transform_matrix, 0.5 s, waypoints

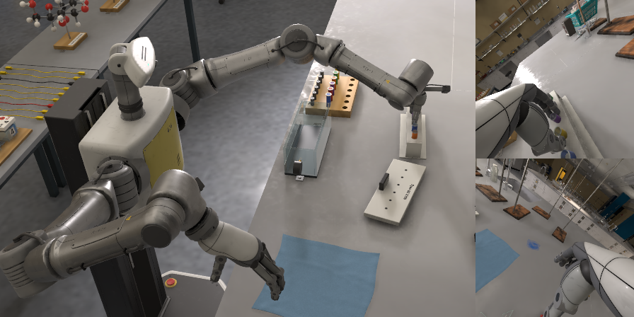R 521 -499 303, 0 0 -100, 100 0 0, 104, tips 9 -10 133, 25 112 135, 7 113 135, -11 113 131. L 789 427 83, 0 0 -100, 7 -100 0, 43, tips 14 -21 134, 26 -78 136, 7 -81 135, -11 -44 71. Base. Camera 802 -1209 1184, -28 74 -61, 95 28 -9
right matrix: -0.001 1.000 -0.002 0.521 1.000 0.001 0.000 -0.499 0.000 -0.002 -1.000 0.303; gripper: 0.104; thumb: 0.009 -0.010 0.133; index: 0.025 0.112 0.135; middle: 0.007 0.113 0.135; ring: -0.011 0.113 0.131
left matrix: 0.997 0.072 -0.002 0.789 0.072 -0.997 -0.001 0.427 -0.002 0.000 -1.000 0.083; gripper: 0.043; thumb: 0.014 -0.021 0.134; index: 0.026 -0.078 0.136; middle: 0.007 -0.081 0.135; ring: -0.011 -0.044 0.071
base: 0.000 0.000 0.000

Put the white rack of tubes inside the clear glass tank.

right matrix: 0.000 1.000 -0.001 0.521 1.000 0.000 -0.001 -0.498 -0.001 -0.001 -1.000 0.303
left matrix: 0.998 0.062 0.002 0.786 0.062 -0.998 -0.002 0.426 0.001 0.002 -1.000 0.104; gripper: 0.025; thumb: 0.015 -0.038 0.131; index: 0.025 -0.069 0.134; middle: 0.007 -0.071 0.133; ring: -0.011 -0.044 0.065
base: 0.000 -0.001 -0.001
